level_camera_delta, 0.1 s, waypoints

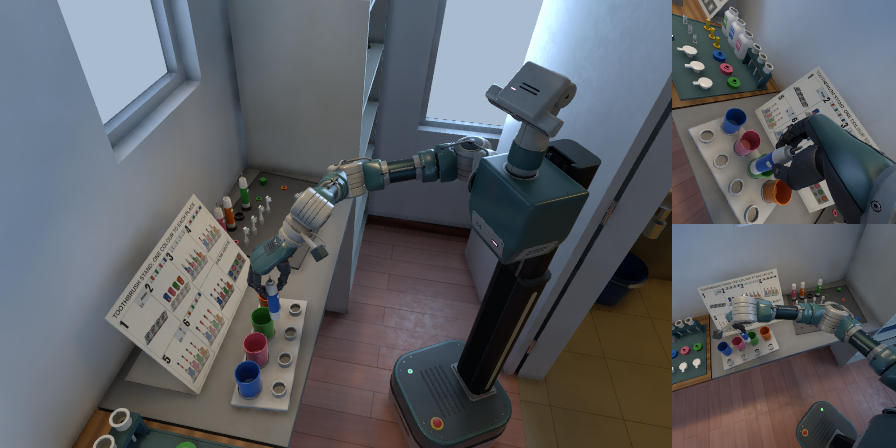R -128 774 644, 0 100 1, -93 0 -35, 18, tips 15 31 124, 24 64 125, 6 63 125, -10 43 56, -22 42 51. Base. Camera 1002, 2 66 75, 100 -2 0

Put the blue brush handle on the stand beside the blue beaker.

R512524400499496500486t502523492i498487496m500490496r500500500l500500500 B501499500
